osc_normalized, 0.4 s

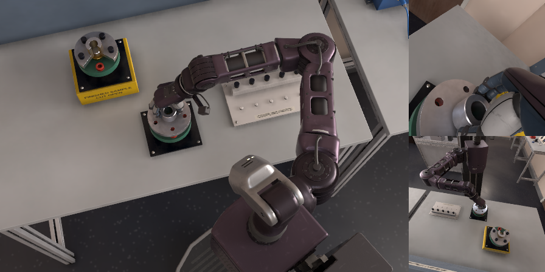R 465 -65 964, -1 1 -100, 55 83 0, 34, tips 14 15 105, 20 62 106, 4 61 105, -9 36 47, -18 35 43. Base. Camera -19 200 2195, 28 -23 -93, -62 -78 0

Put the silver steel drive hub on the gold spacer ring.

[0.001, 0.005, -0.057, 0.000, 0.000, 0.000, 0.53, 0.000, 0.000, 0.000, 0.000, 0.000, 0.000, 0.000, 0.000, 0.000, 0.000, 0.000, 0.000, 0.000, 0.000, 0.000, 0.000, 0.000, 0.000]
